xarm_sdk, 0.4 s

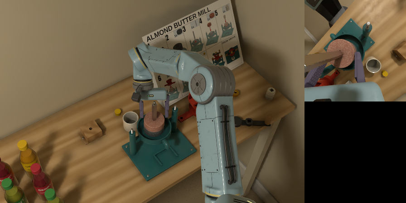R 554 -75 959, -48 30 -82, 55 84 -1, 72. Base. Camera -136 358 2062, 51 -35 -79, -55 -83 1
arm.set_servo_cartesian([553.8, -74.8, 959.5, -179.1, -34.6, 146.4])
arm.set_gripper_position(850)
base.move(0.0, 0.0, 0.0)

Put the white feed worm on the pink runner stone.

arm.set_servo_cartesian([570.5, -143.2, 1006.7, -179.2, -28.5, 141.8])
base.move(0.0, 0.2, 0.0)
